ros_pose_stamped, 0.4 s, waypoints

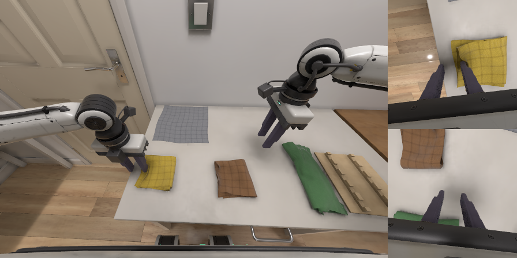R 424 -245 902, 0 0 -100, 100 -3 0, 40. L 354 201 821, 0 0 -100, -3 -100 0, 40. Base. Head 0 48. Camera 149 0 1259, 67 0 -74, 0 -100 0
right_pose: {position: {x: 0.4240, y: -0.2454, z: 0.9022}, orientation: {x: -0.718, y: -0.696, z: -0.001, w: 0.002}}
right_gripper: {position: 0.0404}
left_pose: {position: {x: 0.3544, y: 0.2012, z: 0.8209}, orientation: {x: -1.000, y: 0.016, z: 0.001, w: 0.000}}
left_gripper: {position: 0.0400}
base: {forward: 0.0000, left: 0.0000, turn_left: 0.000}
head: {pan: 0.002, tilt: 0.839}

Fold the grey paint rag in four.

left_pose: {position: {x: 0.3572, y: 0.2194, z: 0.8345}, orientation: {x: -1.000, y: 0.017, z: 0.002, w: 0.001}}
